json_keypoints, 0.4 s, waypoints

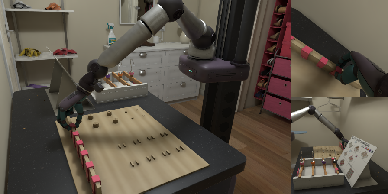R 708 225 807, 0 0 -100, 98 21 1, 15, tips 15 31 124, 23 60 125, 6 61 125, -10 41 58, -21 40 53. Base. Camera 649 987 1223, -27 -89 -37, -96 28 3
{"arm": {"points": [707.5, 223.9, 927.3, 691.1, 220.8, 807.2, 725.1, 228.2, 807.4], "thumb": [14.7, 30.8, 123.6], "index": [23.1, 60.5, 125.2], "middle": [5.8, 60.7, 125.1], "ring": [-9.7, 40.8, 57.5], "little": [-21.4, 40.4, 52.6]}, "base": [0.0, 0.0, 0.000]}

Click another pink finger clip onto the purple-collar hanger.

{"arm": {"points": [706.1, 220.7, 997.6, 696.7, 219.1, 877.6, 716.5, 223.5, 877.6], "thumb": [16.1, 45.3, 119.2], "index": [21.8, 51.5, 122.3], "middle": [5.6, 53.7, 122.2], "ring": [-9.7, 41.9, 56.5], "little": [-21.4, 41.4, 50.6]}}
